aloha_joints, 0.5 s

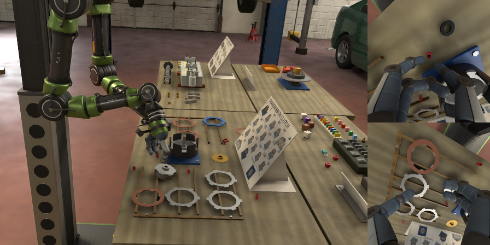R joints 0 -18 123 -34 -83 -122, 377 -280 983, 0 0 -100, -50 86 0, 52, tips 0 -35 133, 12 34 134, -12 34 134. L joints -50 -3 91 -43 -95 -77, 367 6 874, 7 1 -100, 60 80 6, 0, tips 0 19 146, 12 -16 147, -12 22 98. Torso joints 781. Base. Camera 419 -1490 1650, 3 92 -40, 100 -1 5
[-0.878, -0.058, 1.582, -0.744, -1.656, -1.338, 0.00, 0.000, 0.019, 0.146, 0.012, -0.016, 0.147, -0.012, 0.022, 0.098, -0.006, -0.319, 2.151, -0.594, -1.455, -2.136, 0.41, 0.000, -0.035, 0.133, 0.012, 0.034, 0.134, -0.012, 0.034, 0.134, 0.781, 0.000, 0.000, 0.000]

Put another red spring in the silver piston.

[-0.880, -0.048, 1.498, -0.741, -1.603, -1.287, 0.00, 0.000, 0.019, 0.146, 0.012, -0.015, 0.147, -0.012, 0.022, 0.097, -0.006, -0.319, 2.151, -0.593, -1.455, -2.136, 0.42, 0.000, -0.036, 0.133, 0.012, 0.034, 0.134, -0.012, 0.034, 0.134, 0.781, 0.000, 0.000, 0.000]
